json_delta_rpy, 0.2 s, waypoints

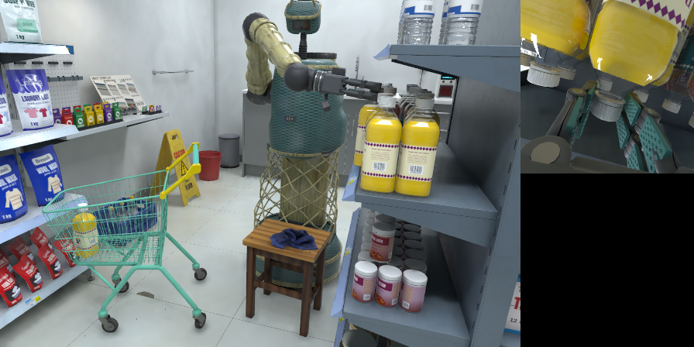R 799 456 1117, -8 99 -13, -100 -9 -3, 40. Base. Camera 1943 591 1195, -88 -37 -29, -40 92 2

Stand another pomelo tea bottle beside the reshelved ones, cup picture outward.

{"arm": {"position": {"x": -3.8, "y": 40.3, "z": -5.0}, "rotation": {"roll": 0.5, "pitch": 0.4, "yaw": -0.1}, "grip": 0.00}, "base": {"forward": 0.1, "left": 0.0, "turn_left": 0.0}}
